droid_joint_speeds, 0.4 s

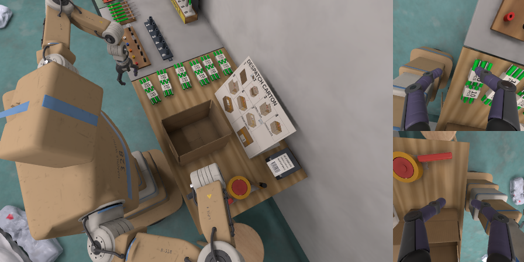R joints 121 36 -118 124 -70 20 -5, 309 -252 237, -9 0 -100, -100 0 9, 49, tips 0 -33 146, 0 32 147. L joints 101 81 -128 121 -64 -13 -34, 236 456 87, 0 0 -100, 94 35 0, 63, tips 0 40 146, 0 -40 147. Torso joints 535. Base. Camera 227 -305 1133, 19 30 -94, 90 -43 4

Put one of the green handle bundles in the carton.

[-0.01, -0.01, 0.00, -0.02, 0.00, 0.00, -0.01, 0.61, 0.000, 0.000, 0.000, 0.000, 0.000, 0.000, 0.00, -0.01, 0.00, -0.02, 0.00, 0.01, 0.00, 0.50, 0.000, 0.000, 0.000, 0.000, 0.000, 0.000, 0.000, -0.067, 0.020, -0.462]
